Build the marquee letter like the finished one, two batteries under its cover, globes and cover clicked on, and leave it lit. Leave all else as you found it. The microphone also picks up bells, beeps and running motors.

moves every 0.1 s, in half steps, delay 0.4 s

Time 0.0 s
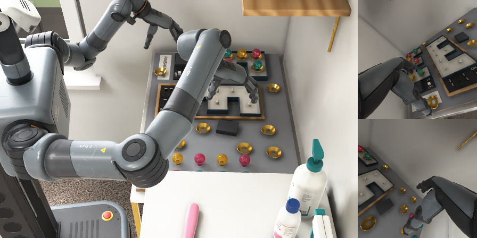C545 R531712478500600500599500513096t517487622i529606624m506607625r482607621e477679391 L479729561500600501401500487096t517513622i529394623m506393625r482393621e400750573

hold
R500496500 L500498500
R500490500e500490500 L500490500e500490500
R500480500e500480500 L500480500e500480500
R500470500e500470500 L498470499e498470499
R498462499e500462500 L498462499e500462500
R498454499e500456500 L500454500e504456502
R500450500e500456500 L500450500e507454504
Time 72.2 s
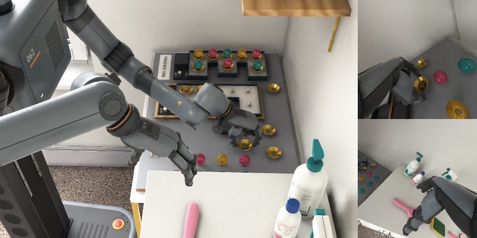C545 R488676386499600499599501486096t517487622i529606623m506607625r482607621e392622336 L545758474504600500401504486027t517484624i526425625m506456573r487460565e445714523

L480498599499530502500
L480500598501530503500t500499500
L480500598501530503500
L480500599499530502500
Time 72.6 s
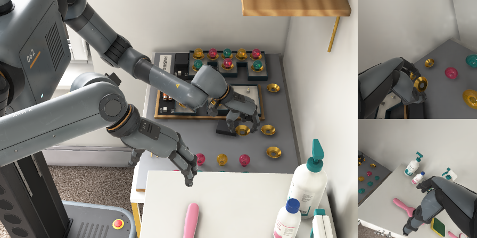C545 R488676386499600500599501486096t517487622i529606623m506607625r482607621e392622336 L543750484504600501400504497027t517484624i526425625m506456573r487460565e442713533

L480500599499528502500
L480500599501528503500
L480500593501528503500
L482502585501526503500
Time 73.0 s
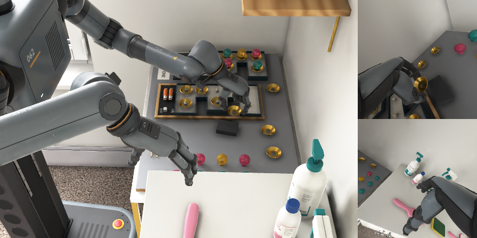C545 R488676386499600500599501486096t517487622i529606623m506607625r482607621e392622336 L538750505503600500402503520027t517484624i526425625m506456573r487460565e433708551

L485504571499522502500
L487504558499516502500
L490508542499510502500
L493510528
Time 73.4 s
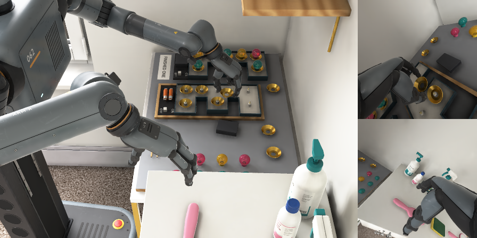C545 R488676386499600500599501486096t517487622i529606623m506607625r482607621e392622336 L534750526502600500409501541027t517484624i526425625m506456573r487460565e427697567

L497508514
hold
L501500498502500501500
hold
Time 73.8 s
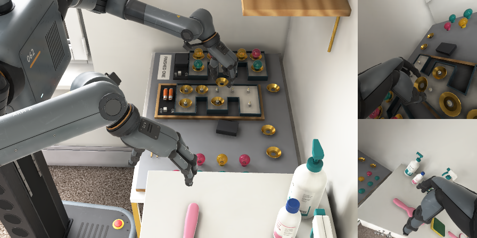C545 R488676386499600499599501486096t517487622i529606623m506607625r482607621e392622336 L531751539501600500415501552027t517484624i526426625m506456573r487460565e425690573

hold
hold
L492502494
L485504486
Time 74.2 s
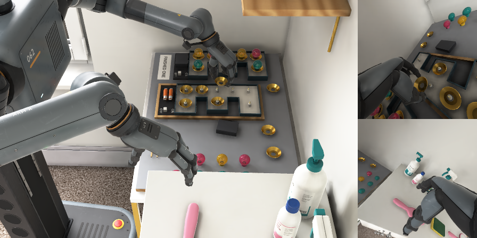C545 R488676386499600499599501486096t517487622i529606623m506607625r482607621e392622336 L531752541500600500415500553027t517484624i526426625m506456573r487460565e425689573

L484508483
L487512487
L493518492
L496524498
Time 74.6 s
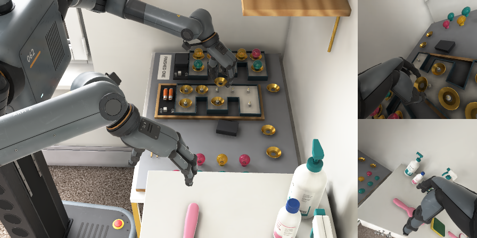C545 R488676386499600499599501486096t517487622i529606623m506607625r482607621e392622336 L530752540500600500415500553027t517484624i526426625m506456573r487460565e425689573

L500524500
L500520500
L500512500
hold
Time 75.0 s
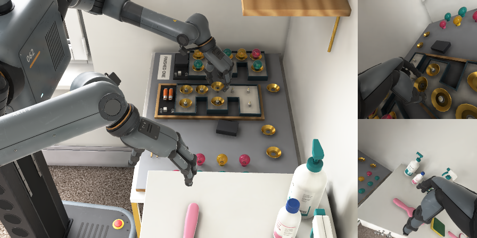C545 R488676386499600499599501486096t517487622i529606623m506607625r482607621e392622336 L528756537500600500415500552027t517484624i526426625m506456573r487460565e423691573

hold
hold
Li500501500
Lt500501500i500499500
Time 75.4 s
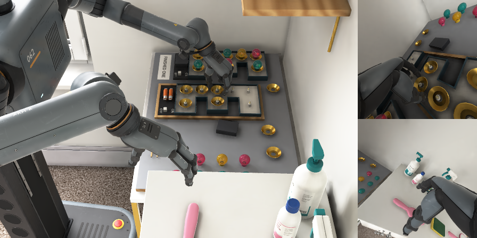C545 R488676386499600499599501486096t517487622i529606623m506607625r482607621e392622336 L528759538500600500415500552027t517484624i526426625m506456573r487460565e423692572

Lt500502500i500498500
Lt500503500i500497500
Lt500503500i500497500
Lt500501500i500497500m500500501r500500501
hold
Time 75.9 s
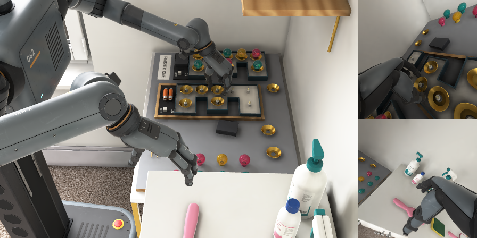C545 R488676386499600499599501486096t517487622i529606623m506607625r482607621e392622336 L528759538500600500415500552027t517484624i526425625m506456573r487460565e423693572

L500496500
L503482495m500500501
L509468487
L522464464498496499500
L537472440500490500500
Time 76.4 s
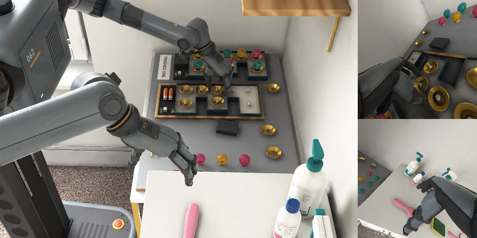C545 R488676386499600499599501486096t517487622i529606623m506607625r482607621e392622336 L528759538500600500415500553032t517487624i526421625m506456574r487460566e423693572

L549484419500488500500
L558494410500486500500
L558500406500486500500
L558500406500486500500
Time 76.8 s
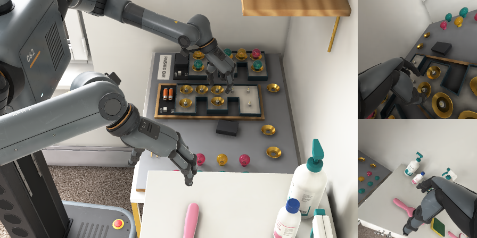C545 R488676386499600499599501486096t517487622i529606623m506607625r482607621e392622336 L530754534500600500414500551032t517487624i526421625m506456575r487460566e425692571

L558498406501486498500
L557498408501486498500
L555500407500486500500
L557500408500486500500
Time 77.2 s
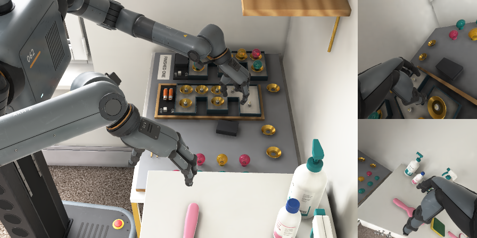C545 R488676386499600499599501486096t517487622i529606623m506607625r482607621e392622336 L541752516500600500409500543032t517487624i526421625m506456575r487460566e437700560

L555500411501486498500
L550500418501488498500
L541506431499490497500
L534512445499492497500
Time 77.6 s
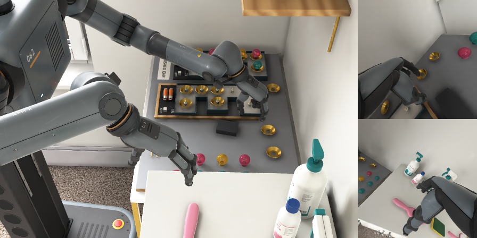C545 R488676386499600499599501486096t517487622i529606623m506607625r482607621e392622336 L554752495499600500405499532032t517487624i526421625m506456575r487460566e451703543

L523518467500494500500
L512522481
L504516493
hold
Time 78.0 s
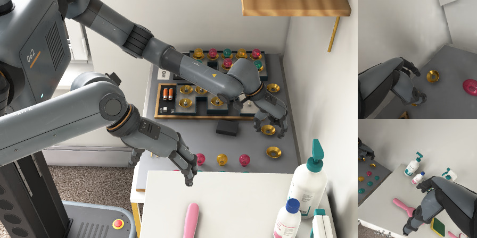C545 R488676386499600499599501486096t517487622i529606623m506607625r482607621e392622336 L565752477500600500403500524032t517487624i526421625m506456575r487460566e462701525

hold
hold
hold
L498508490500500496500t500502500i500498500
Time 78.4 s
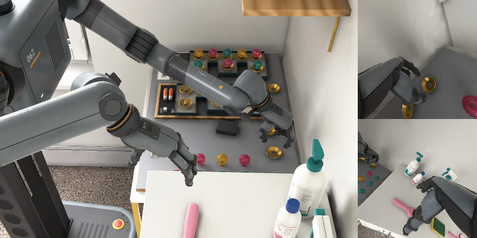C545 R488676386499600499599501486096t517487622i529606623m506607625r482607621e392622336 L568756472499600500402499521032t517487624i526421625m506456575r487460566e465699518

L494516481499500493500
L493526483498500495500i500498500
L496530491498500495500
L497526496
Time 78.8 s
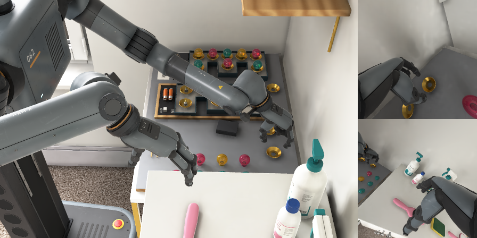C545 R488676386499600499599501486096t517487622i529606623m506607625r482607621e392622336 L568756472500600500402500521032t517487624i526421625m506456575r487460566e465700518

L500518500
L502510501
hold
hold
